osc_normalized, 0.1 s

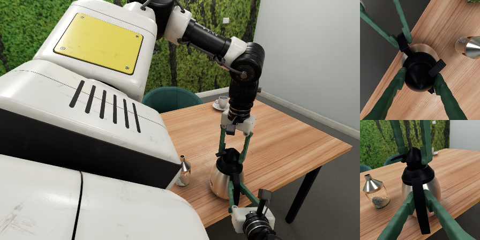R 476 443 849, 25 94 -24, 97 -26 0, 13. L 499 528 917, 0 0 -100, -58 82 0, 59. Camera 173 87 1360, 25 83 -51, 96 -29 0

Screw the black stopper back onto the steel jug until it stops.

[0.000, 0.000, 0.000, 0.000, 0.000, 0.000, 1.00, 0.000, 0.000, 0.000, 0.000, 0.000, 0.000, 0.20]
